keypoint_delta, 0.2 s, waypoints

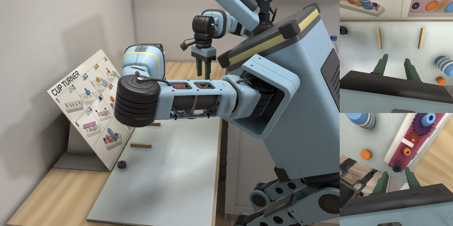R 119 481 1285, 0 100 -1, -51 0 86, 45. L -74 499 974, -1 100 0, 39 0 92, 46. Base. Camera 1452, -2 45 89, 100 5 0

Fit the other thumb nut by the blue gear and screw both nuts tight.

R500504500500500500500500500 L468504449495500501505500497 B500500500
